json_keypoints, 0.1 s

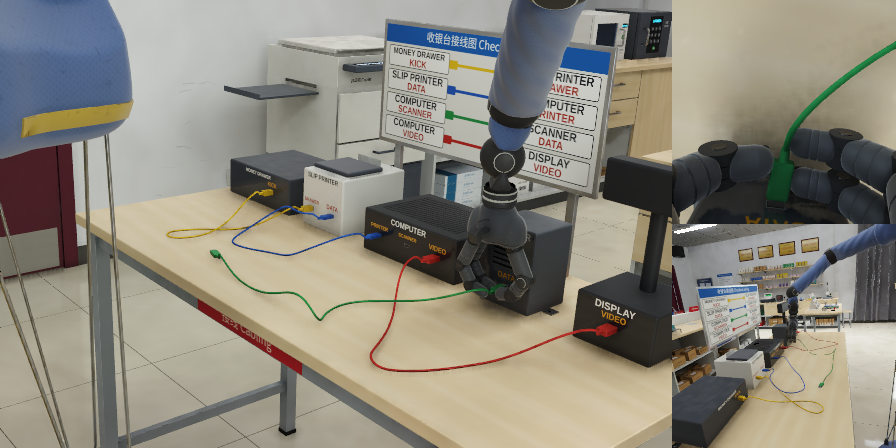R 719 -468 833, 7 1 -100, 4 100 1, 10, tips 0 -19 159, 15 12 160, -15 15 161. Base. Camera -562 -1204 1426, 72 63 -31, 67 -74 4
{"arm": {"points": [710.1, -468.6, 952.4, 718.0, -482.6, 832.5, 719.2, -452.7, 832.8], "thumb": [0.0, -18.8, 159.0], "index": [15.2, 12.3, 160.4], "middle": [-15.2, 15.0, 160.7]}, "base": [0.0, 0.0, 0.000]}

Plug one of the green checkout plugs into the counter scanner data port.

{"arm": {"points": [710.6, -468.4, 952.5, 718.4, -482.1, 832.6, 719.6, -452.9, 832.9], "thumb": [0.0, -18.3, 157.8], "index": [15.2, 8.5, 160.3], "middle": [-15.2, 14.1, 159.6]}}
